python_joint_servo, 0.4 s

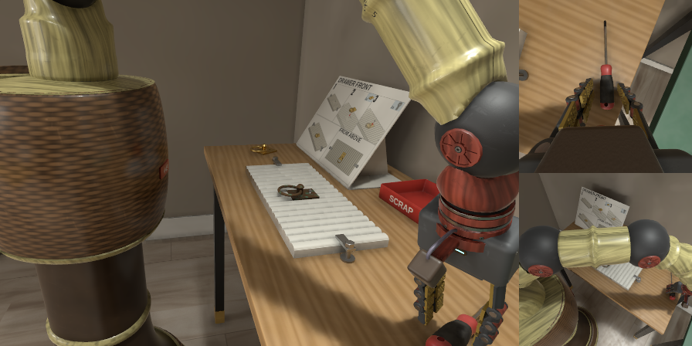R joints 34 56 22 63 29 38 -97, 689 -351 30, 24 19 -95, 63 -78 0, 51. Torso joints 363. Base. Camera 430 -694 358, -2 93 -37, 100 3 4
arm.servo_j([0.601, 0.977, 0.376, 1.092, 0.506, 0.658, -1.685])
arm.gripper.move(0.051)
torso.move(0.363)
base.move(0.000, 0.000, 0.000)

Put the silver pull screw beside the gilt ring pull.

arm.servo_j([0.531, 0.784, 0.433, 1.287, 0.474, 0.572, -1.540])
arm.gripper.move(0.020)
